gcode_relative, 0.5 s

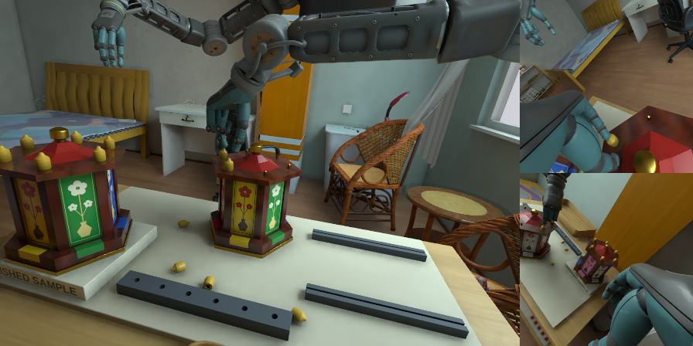R 573 -339 1146, 0 0 -100, 50 87 0, 63, tips 15 8 124, 23 86 125, 6 86 126, -10 40 66. L 440 90 1000, 0 0 -100, -18 98 0, 12, tips 15 -27 124, 15 -63 124, 6 -43 74, -10 -40 66. Base. Camera 727 579 1143, -57 -75 -34, -81 58 8

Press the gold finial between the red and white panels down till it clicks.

T2 G91 G1 X-2.5 Y1.8 Z-8.5 A0.6 B0.3 C0.0 S16.5
T2 M100 (index) -1.0 -5.6 1.7
